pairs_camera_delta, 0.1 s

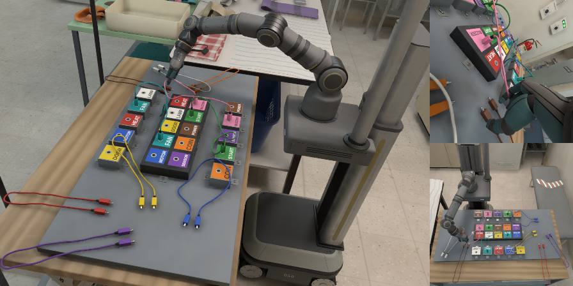R -167 -246 1397, -35 66 66, -34 57 -75, 23, tips 13 15 104, 13 65 105, 5 36 62. Base. Camera 780, 9 -77 -63

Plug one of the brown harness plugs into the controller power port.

position x=-7 y=+0 z=-1 rotation rx=+0.6 ry=-1.3 rz=+3.7 grip=-1 thumb thumb_x=+0 thumb_y=+0 thumb_z=+0 index index_x=+0 index_y=-1 index_z=+0 middle middle_x=+0 middle_y=+0 middle_z=+0 | base forward=+0 left=+0 turn_left=+0.0
